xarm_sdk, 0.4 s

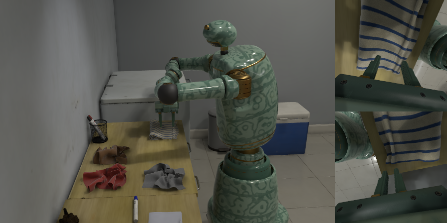R 375 -168 818, 0 -1 -100, 100 -1 0, 16. L 426 9 810, -2 0 -100, -100 2 2, 51. Base. Camera 491 1752 1482, -4 -94 -33, -100 5 -3
right.set_servo_cartesian([374.9, -167.9, 817.9, -180.0, 0.5, 89.6])
right.set_gripper_position(121)
left.set_servo_cartesian([426.1, 9.4, 810.0, 179.0, 0.2, -90.9])
left.set_gripper_position(397)
base.move(0.0, 0.0, 0.0)

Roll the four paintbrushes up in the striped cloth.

right.set_servo_cartesian([376.2, -206.5, 830.4, -179.9, 0.6, 89.6])
left.set_servo_cartesian([474.6, -16.0, 815.3, 179.0, 0.1, -90.9])
left.set_gripper_position(513)
